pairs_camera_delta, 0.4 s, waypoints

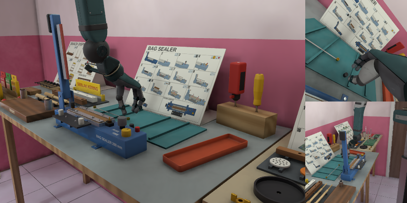R -78 28 900, 2 96 27, 80 -17 58, 26, tips 15 26 124, 24 67 125, 6 67 125. Base. Camera 1138, -1 -96 -26

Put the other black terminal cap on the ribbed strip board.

position x=-69 y=-40 z=+2 rotation rx=+3.1 ry=-0.8 rz=+3.0 grip=-1 thumb thumb_x=+0 thumb_y=+0 thumb_z=+0 index index_x=+0 index_y=+0 index_z=+0 middle middle_x=+0 middle_y=+1 middle_z=+0 | base forward=+0 left=+0 turn_left=+0.0
